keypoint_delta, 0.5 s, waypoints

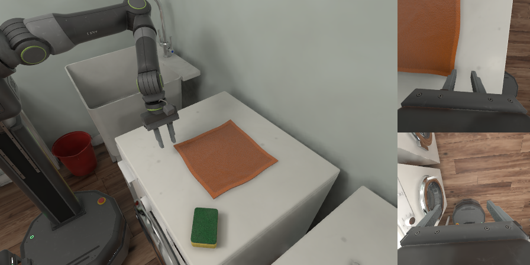R -386 528 123, 0 100 0, -83 0 -56, 110. L -136 568 587, 13 97 -22, -85 0 -52, 34. Camera 627, -3 67 74, 100 5 0

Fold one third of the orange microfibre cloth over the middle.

R500500500500501500500501500 L529528503514493485507493479
